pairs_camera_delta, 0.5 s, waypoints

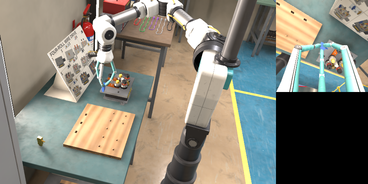R -179 -41 1391, -11 80 58, 21 -55 80, 10, tips 0 -10 198, 10 5 199, -11 6 199. Camera 918, 12 -81 -57

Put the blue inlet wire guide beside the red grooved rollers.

position x=+78 y=-2 z=+39 rotation rx=+0.6 ry=-0.9 rz=-1.8 grip=-10 thumb thumb_x=+0 thumb_y=+9 thumb_z=-3 index index_x=-15 index_y=-7 index_z=-6 middle middle_x=+15 middle_y=-7 middle_z=-6
